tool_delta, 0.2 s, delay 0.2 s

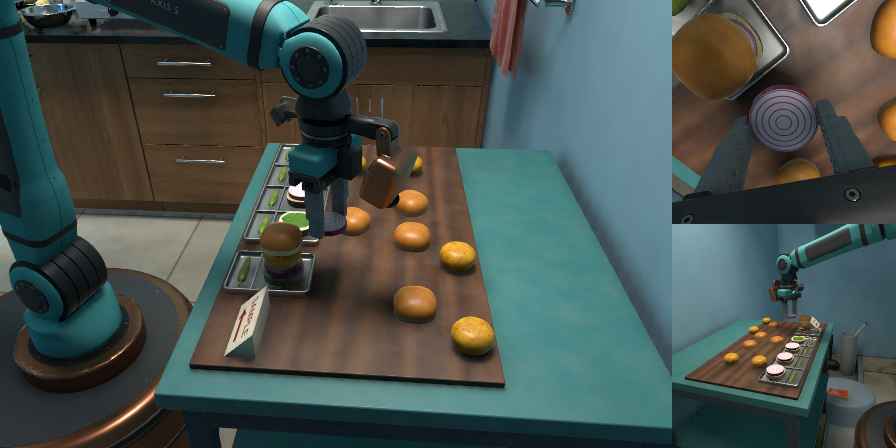R -16 411 642, 0 100 0, 50 0 86, 51. Base. Camera 518, -1 55 84, 100 1 0

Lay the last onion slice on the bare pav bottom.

R594564508499500500498 B500500500
